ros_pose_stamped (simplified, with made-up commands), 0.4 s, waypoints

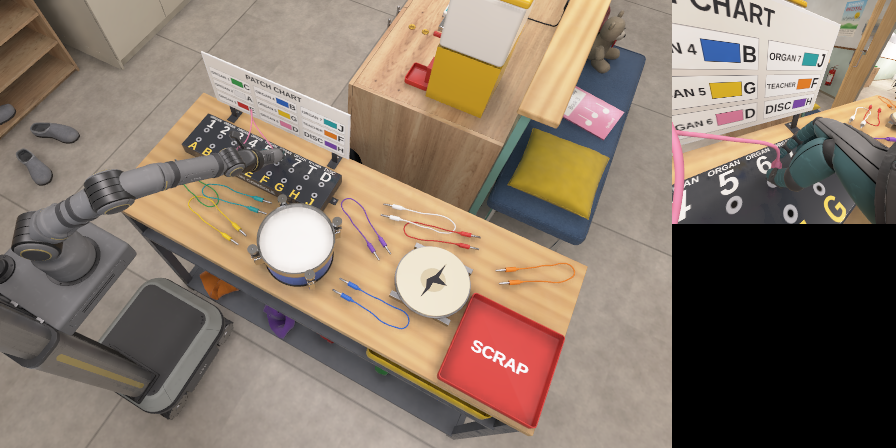R 623 -309 96, 47 33 -82, 57 -82 0, 9, tips 12 24 105, 13 55 106, 5 37 62. Base. Camera -11 -874 1259, 39 22 -89, 48 -88 0
pose: {position: {x: 0.6230, y: -0.3085, z: 0.0960}, orientation: {x: -0.910, y: -0.285, z: -0.286, w: 0.092}}
gripper: {position: 0.0095}
thumb: {thumb_x: 0.0122, thumb_y: 0.0237, thumb_z: 0.1046}
index: {index_x: 0.0128, index_y: 0.0549, index_z: 0.1059}
middle: {middle_x: 0.0055, middle_y: 0.0366, middle_z: 0.0622}
base: {forward: 0.0000, left: 0.0000, turn_left: 0.000}

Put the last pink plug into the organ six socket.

pose: {position: {x: 0.6243, y: -0.3083, z: 0.0990}, orientation: {x: -0.947, y: -0.298, z: -0.117, w: 0.038}}
gripper: {position: 0.0056}
thumb: {thumb_x: 0.0122, thumb_y: 0.0277, thumb_z: 0.1046}
index: {index_x: 0.0128, index_y: 0.0499, index_z: 0.1059}
middle: {middle_x: 0.0055, middle_y: 0.0366, middle_z: 0.0629}
base: {forward: 0.0001, left: 0.0001, turn_left: 0.000}
